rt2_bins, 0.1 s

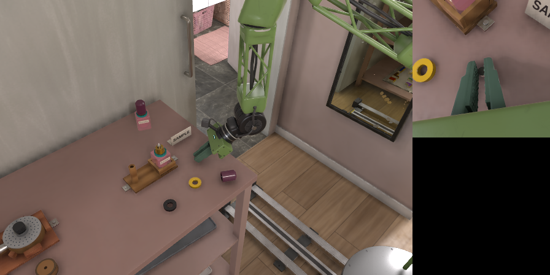R 879 -80 858, 69 25 -68, 35 -94 0, 11. Base. Camera 693 659 1689, 14 -71 -69, -98 -19 0

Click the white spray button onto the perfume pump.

0 130 128 139 128 128 126 255 128 128 128
